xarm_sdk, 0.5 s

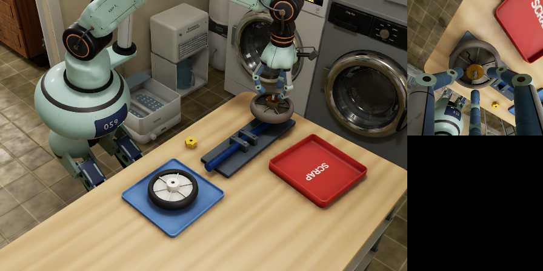R 552 177 143, 0 1 -100, 13 -99 -1, 47, tips 0 -32 146, 27 16 146, -28 16 147. Camera 1061 -766 861, -48 59 -65, 77 64 3
arm.set_servo_cartesian([552.0, 177.2, 143.1, -179.7, -0.2, 7.5])
arm.set_gripper_position(284)
arm.move_thumb(0.0, -31.5, 146.4)
arm.move_index(27.2, 16.1, 146.4)
arm.move_middle(-27.7, 16.2, 146.6)

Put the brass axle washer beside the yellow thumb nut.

arm.set_servo_cartesian([552.1, 177.1, 114.0, -179.7, -0.2, 7.5])
arm.set_gripper_position(285)
arm.move_thumb(0.0, -30.8, 146.6)
arm.move_index(27.5, 16.3, 146.5)
arm.move_middle(-27.6, 16.2, 146.7)
